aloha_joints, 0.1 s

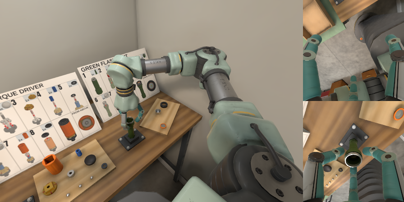R joints 95 56 -95 112 -121 107 17, 452 -286 126, 0 0 -100, -99 -11 0, 47, tips 0 -31 147, 27 16 147, -27 15 147. L joints 117 43 -59 133 -92 138 -38, 248 192 366, 0 0 -100, 0 -100 0, 142, tips 0 82 147, 71 -41 147, -71 -41 147. Torso joints 410. Base. Head -44 39. Camera 87 -60 576, 56 -54 -63, -70 -72 0
[2.037, 0.752, -1.026, 2.320, -1.603, 2.404, -0.665, 1.00, 0.000, 0.082, 0.147, 0.071, -0.041, 0.147, -0.071, -0.041, 0.147, 1.666, 0.970, -1.666, 1.962, -2.119, 1.862, 0.289, 0.33, 0.000, -0.031, 0.147, 0.027, 0.016, 0.147, -0.027, 0.015, 0.147, 0.410, 0.000, 0.000, 0.000, -0.770, 0.679]

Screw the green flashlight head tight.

[2.037, 0.752, -1.026, 2.321, -1.603, 2.404, -0.664, 1.00, 0.000, 0.082, 0.147, 0.071, -0.041, 0.147, -0.071, -0.041, 0.147, 1.722, 0.969, -1.741, 1.966, -2.074, 1.803, -0.309, 0.33, 0.000, -0.031, 0.147, 0.027, 0.015, 0.147, -0.027, 0.016, 0.147, 0.410, 0.000, 0.000, 0.000, -0.769, 0.679]
